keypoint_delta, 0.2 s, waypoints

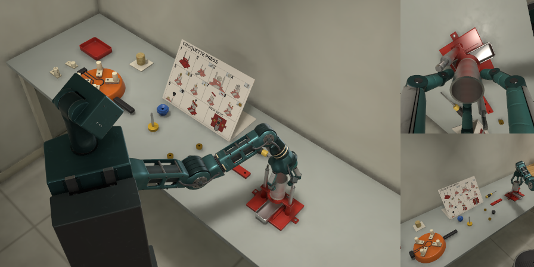R 271 1374 1038, 1 100 1, -97 1 23, 57, tips 0 -37 153, 31 18 153, -32 19 153. Base. Camera 1537, -1 73 68, 100 1 0

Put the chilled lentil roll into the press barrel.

R500499500508501498491501502t500495500i504502500m496502500 B500500500
